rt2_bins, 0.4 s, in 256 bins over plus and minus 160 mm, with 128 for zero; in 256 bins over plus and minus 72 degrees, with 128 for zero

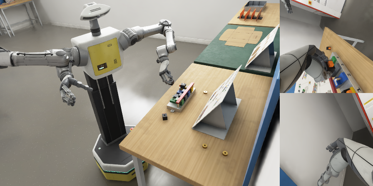R 528 -323 428, 85 42 -31, 48 -86 17, 104, tips 9 -10 133, 25 112 135, 7 113 135, -11 113 131. L 396 332 134, 59 23 -78, -36 93 1, 24, tips 15 -30 134, 26 -70 135, 7 -71 135, -11 -47 60. Base. Camera 1334 -508 935, -70 43 -57, 58 81 -11

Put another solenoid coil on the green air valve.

0 129 128 128 128 128 128 0 128 128 128 128 128 128 128 128 128 128 128 128 179 89 123 129 128 129 231 128 129 128 128 127 129 128 128 128 128 128 128 128 128 128
